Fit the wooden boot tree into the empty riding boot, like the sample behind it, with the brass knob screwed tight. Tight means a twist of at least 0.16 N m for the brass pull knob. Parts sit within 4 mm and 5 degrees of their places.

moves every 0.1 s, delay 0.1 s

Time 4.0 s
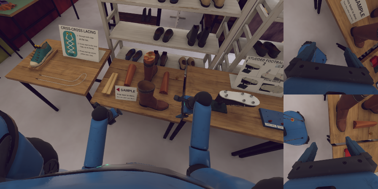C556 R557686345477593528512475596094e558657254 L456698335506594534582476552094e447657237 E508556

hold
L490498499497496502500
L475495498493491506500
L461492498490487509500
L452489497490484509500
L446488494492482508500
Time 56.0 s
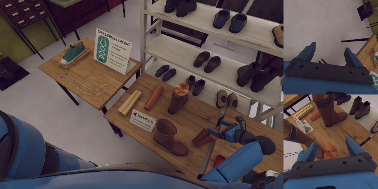C556 R607687318469572562590500544094e558659240 L345678300447582523486465593094e444658256 E508556

R497511497500504500500
R495522496500508500500
R496526497500506500500
R498524499
R499521500500501499500
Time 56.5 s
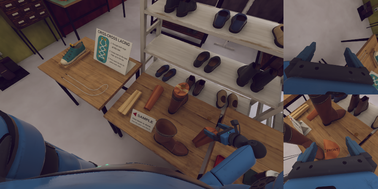C556 R606697317474572564593500537094e553659237 L345679300448582523486465593094e444658256 E508556

R500518500
R501511500500500500500
R501504500
hold
hold
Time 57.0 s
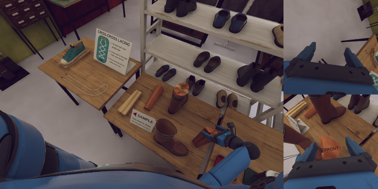C556 R605703317474572564593500537094e553659237 L345678300447582523486465593094e444658256 E508556

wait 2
R500500500500500500460
R500500500500500500460
R500500499500500500460
hold
R500499500500500500460
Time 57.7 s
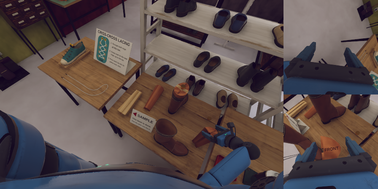C556 R605703316474572564593500537079e552659236 L345678300447582523486465593094e444658256 E508556

R500499500500500500460
R500500500500500500460
R500500500500500500490
R500500500500500500490
R500500500500500500490
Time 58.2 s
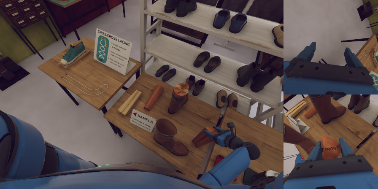C556 R605703317474572564593500537056e552659236 L345678300447582523486465593094e444658256 E508556

R500492500
R500478500
R504465498500503500500
R511457494500507500500
R518454489501512500500
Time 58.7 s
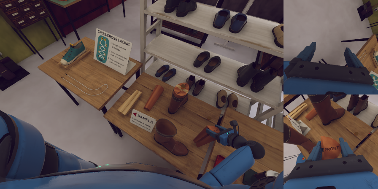C556 R607692316477572565594500534056e552659236 L345678300447582523486465593094e444658256 E508556

R523455485501516499500
R526457481500518500500
R526459478500518500500
R525461475501518500500
R524463473501518500500
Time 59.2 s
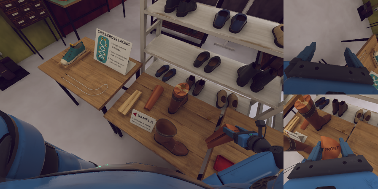C556 R620668306498572569600500503056e554659238 L345678300447582523486465593094e444658256 E508556

R521466474500517499500
R517471477500515499500
R512480483500510500500
R506491492500504500500
hold
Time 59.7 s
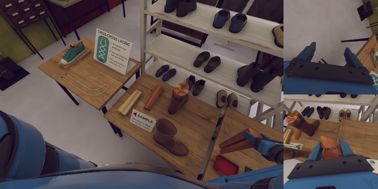C556 R629653294515572567597500478055e557659239 L345678300447582523486465593094e444658256 E508556

hold
hold
R499499500 B500501500
B499504500
B498509500
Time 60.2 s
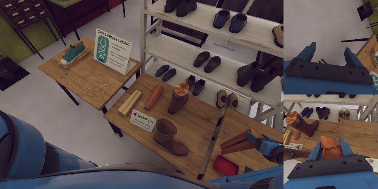C556 R628654294516572567597500478055e557659238 L345678300447582523486465593094e443658256 E508556

B497514500
B496519500
B495523500
B494527500
B493531501
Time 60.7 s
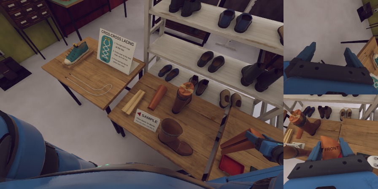C556 R629653294516572567597500478055e559659239 L345678300447582523486465593094e445658256 E508556

B492535500
B492538500
B491541500
B491544500
B490547500
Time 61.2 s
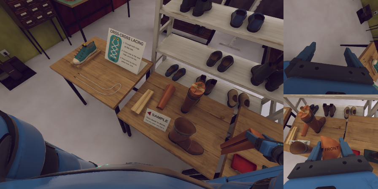C556 R629654294516572568597500478055e557659239 L345678300447582523486465593094e443658256 E508556

B490548500
B489549500
B489550500
B489551500
B490551500
